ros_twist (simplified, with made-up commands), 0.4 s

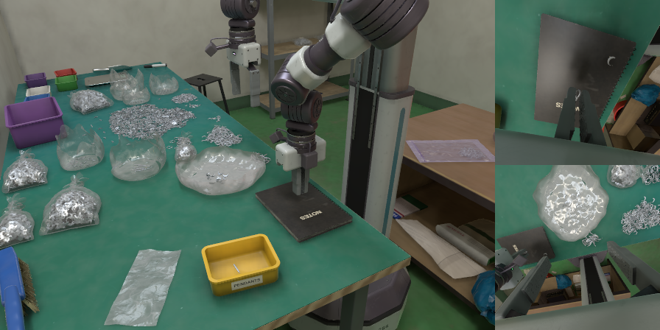R 377 12 979, 0 0 -100, 0 -100 0, 104. L 350 241 789, 0 0 -100, -100 0 0, 9. Camera 781 885 1303, -36 -79 -49, -90 44 -5

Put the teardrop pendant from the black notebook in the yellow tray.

right_twist: {linear: {x: 0.000, y: 0.000, z: 0.000}, angular: {x: 0.00, y: 0.00, z: 0.00}}
right_gripper: {position: 0.104}
left_twist: {linear: {x: 0.051, y: 0.030, z: 0.028}, angular: {x: 0.00, y: 0.00, z: 0.01}}
left_gripper: {position: 0.000}
